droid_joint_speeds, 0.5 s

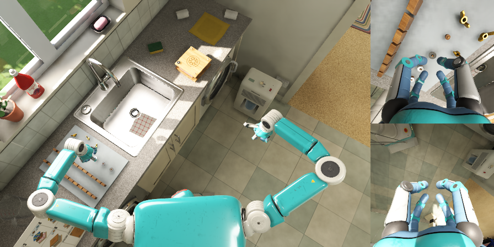R joints 116 84 -118 109 112 -72 96, 418 -379 230, 1 0 -100, 50 -86 0, 26, tips 0 -20 123, 20 0 123, 0 20 123, -20 0 123. L joints 53 91 -71 97 -85 68 65, 403 523 85, 1 0 -100, 68 73 1, 30, tips 0 22 123, 22 0 123, 0 -22 123, -22 0 123. Torso joints 558. Base. Camera 47 -17 1438, 36 0 -93, -6 -100 -3

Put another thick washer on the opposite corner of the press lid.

[0.00, 0.00, 0.00, 0.00, 0.00, 0.00, 0.00, 0.79, 0.000, 0.000, 0.000, 0.000, 0.000, 0.000, 0.000, 0.000, 0.000, 0.000, 0.000, 0.000, -0.06, -0.08, -0.03, -0.05, -0.06, -0.07, 0.03, 0.76, 0.000, 0.000, 0.000, 0.000, 0.000, 0.000, 0.000, 0.000, 0.000, 0.000, 0.000, 0.000, 0.000, 0.000, 0.000, 0.000]
